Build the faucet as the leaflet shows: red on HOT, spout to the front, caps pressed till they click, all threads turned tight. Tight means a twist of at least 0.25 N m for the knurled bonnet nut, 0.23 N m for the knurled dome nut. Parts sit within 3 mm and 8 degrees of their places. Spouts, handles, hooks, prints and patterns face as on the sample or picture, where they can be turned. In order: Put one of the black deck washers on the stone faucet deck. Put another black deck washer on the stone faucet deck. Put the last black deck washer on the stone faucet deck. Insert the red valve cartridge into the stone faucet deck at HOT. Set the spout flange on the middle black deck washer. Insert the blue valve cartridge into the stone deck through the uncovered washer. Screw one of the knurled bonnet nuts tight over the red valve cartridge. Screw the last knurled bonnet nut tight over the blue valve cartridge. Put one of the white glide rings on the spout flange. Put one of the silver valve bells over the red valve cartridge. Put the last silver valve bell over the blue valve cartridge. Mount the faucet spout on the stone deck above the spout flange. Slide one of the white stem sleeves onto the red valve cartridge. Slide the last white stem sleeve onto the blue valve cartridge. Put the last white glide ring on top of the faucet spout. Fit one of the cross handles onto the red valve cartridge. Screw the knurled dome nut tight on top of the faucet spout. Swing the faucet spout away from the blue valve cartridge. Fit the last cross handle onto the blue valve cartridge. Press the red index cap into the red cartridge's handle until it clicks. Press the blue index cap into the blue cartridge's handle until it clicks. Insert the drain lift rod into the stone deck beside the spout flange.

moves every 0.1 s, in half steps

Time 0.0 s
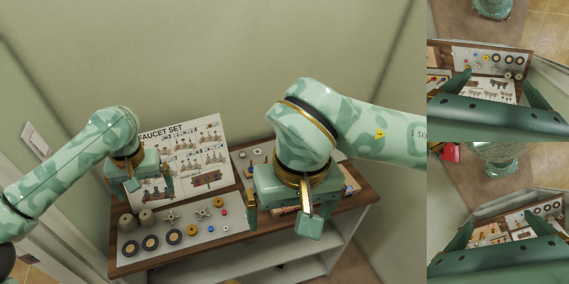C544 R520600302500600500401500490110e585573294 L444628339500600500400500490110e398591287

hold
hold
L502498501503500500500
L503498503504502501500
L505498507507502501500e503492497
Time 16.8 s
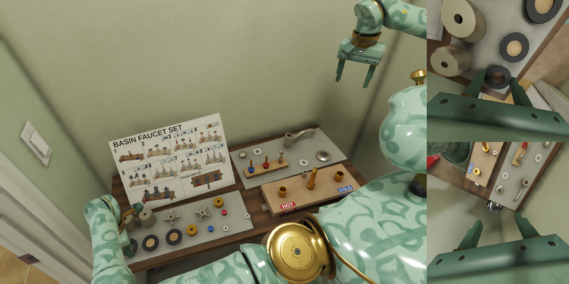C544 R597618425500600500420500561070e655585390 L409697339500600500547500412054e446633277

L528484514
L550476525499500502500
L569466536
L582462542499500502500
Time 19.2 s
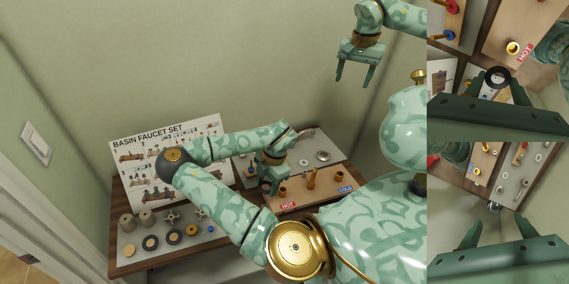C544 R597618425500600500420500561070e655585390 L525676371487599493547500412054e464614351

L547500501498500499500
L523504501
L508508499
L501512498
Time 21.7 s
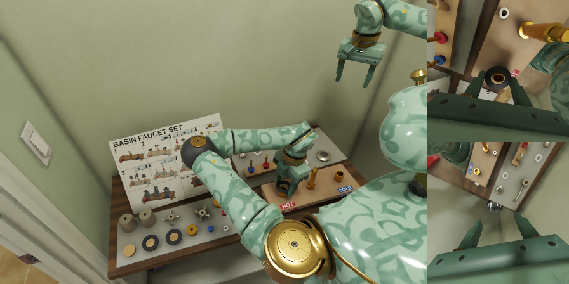C544 R597618425500600500420500561070e655585390 L539682375487599493547500412054e476619363

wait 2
L498500496
L495502493
L494506495
L495506496
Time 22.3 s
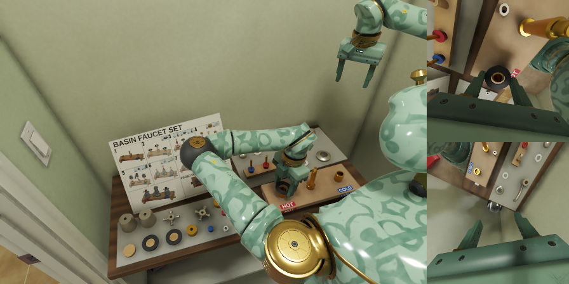C544 R597618425500600500420500561070e655585390 L538683374487599493547500412054e475619362

L498506496
L498508496500500497500
L498508499506500487500
L500504500513500476500
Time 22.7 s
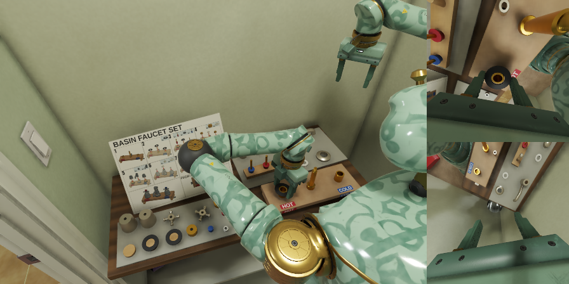C544 R597618425500600500420500561070e655585390 L538685374491599495547500412054e473622360

L500502500511500481500
hold
hold
hold
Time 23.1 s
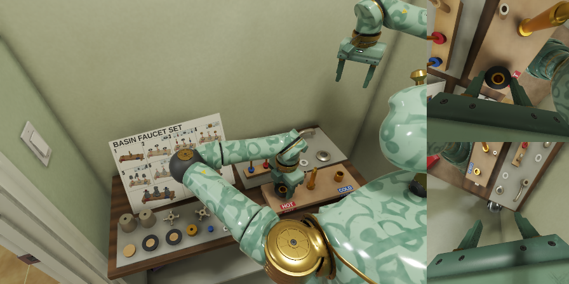C544 R597618425500600500420500561070e655585390 L538685374499600500547500412054e468624357

hold
hold
L500500497
hold
L498500499
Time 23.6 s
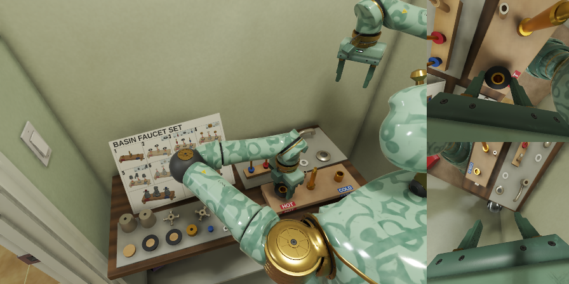C544 R597618425500600500420500561070e655585390 L538685374499600500547500412054e468624357

hold
hold
L498508499
L498518499
L498526499
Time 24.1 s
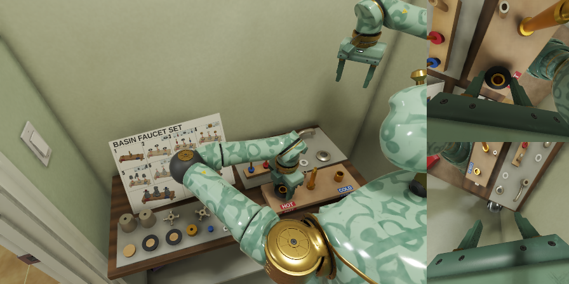C544 R597618425500600500420500561070e655585390 L538687374500600500547500412054e468625357

L498528499
L498522499
L498512499
R498498499 L498506499
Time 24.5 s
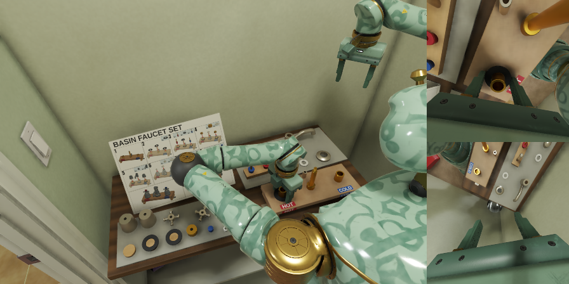C544 R597618425500600500420500561070e655585390 L538692374500600500547500412054e468628357

hold
hold
hold
L498502499499500502511
hold
